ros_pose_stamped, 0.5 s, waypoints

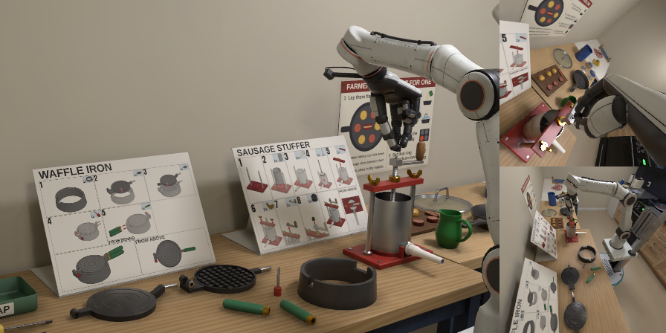R 575 -189 317, -24 -8 -97, 17 -99 4, 10, tips 21 51 176, 34 82 178, 9 81 177, -14 60 79, -31 59 72. Base. Camera -680 1251 691, 77 -59 -24, -60 -80 4
pose: {position: {x: 0.5748, y: -0.1891, z: 0.3165}, orientation: {x: 0.989, y: 0.080, z: -0.123, w: 0.029}}
gripper: {position: 0.0096}
thumb: {thumb_x: 0.0211, thumb_y: 0.0509, thumb_z: 0.1760}
index: {index_x: 0.0341, index_y: 0.0822, index_z: 0.1779}
middle: {middle_x: 0.0087, middle_y: 0.0813, middle_z: 0.1772}
ring: {ring_x: -0.0141, ring_y: 0.0605, ring_z: 0.0794}
little: {little_x: -0.0314, little_y: 0.0594, little_z: 0.0722}
base: {forward: 0.0000, left: 0.0000, turn_left: 0.000}

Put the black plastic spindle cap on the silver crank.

pose: {position: {x: 0.5747, y: -0.1884, z: 0.3141}, orientation: {x: 0.989, y: 0.080, z: -0.124, w: 0.031}}
gripper: {position: 0.0000}
thumb: {thumb_x: 0.0243, thumb_y: 0.0588, thumb_z: 0.1741}
index: {index_x: 0.0320, index_y: 0.0752, index_z: 0.1759}
middle: {middle_x: 0.0084, middle_y: 0.0802, middle_z: 0.1772}
ring: {ring_x: -0.0143, ring_y: 0.0601, ring_z: 0.0794}
little: {little_x: -0.0304, little_y: 0.0594, little_z: 0.0726}
base: {forward: -0.0002, left: 0.0001, turn_left: 0.000}
